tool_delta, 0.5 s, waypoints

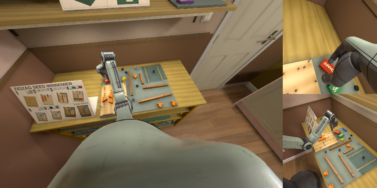R -307 602 569, 5 100 -4, -80 6 60, 22, tips 19 28 149, 20 85 150, 8 53 89, -13 48 79. Base. Head -20 57. Camera 721, 0 84 55, 100 0 0

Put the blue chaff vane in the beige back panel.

R404598516495502552499t500501499i500500500m500500500r500500501 B500500500
